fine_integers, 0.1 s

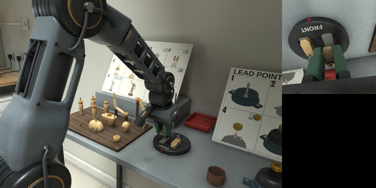R 503 16 56, 25 2 -97, -7 100 0, 19. Base. Camera -28 -338 387, 72 63 -31, 67 -75 3
50348,1576,5577,-1029,28821,149,1926,0,0,0

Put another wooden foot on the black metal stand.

50402,1563,5253,-1028,28815,150,0,-3,0,-1
